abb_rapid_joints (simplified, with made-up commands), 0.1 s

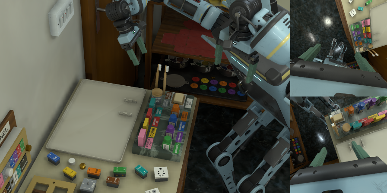R joints 154 62 -111 98 -48 97 87, 447 -314 205, -28 35 -89, 77 64 1, 80. L joints 170 32 -88 88 133 -115 80, 399 159 434, 0 -1 -100, 22 -98 1, 110. Torso joints 337. Base. Camera 1214 968 1255, -40 -65 -64, -86 51 3
T_ROB_R: MoveAbsJ [153.6,62.0,-111.3,97.7,-47.9,96.9,86.7], v10, fine, tool0;
T_ROB_R: g_MoveTo 80.2;
T_ROB_L: MoveAbsJ [169.7,31.6,-88.0,88.3,133.2,-115.1,80.1], v10, fine, tool0;
T_ROB_L: g_MoveTo 110.0;
Set_torso [337.2];
Set_base [0.0,0.0,0.0];

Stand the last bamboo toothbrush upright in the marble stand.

Stop;
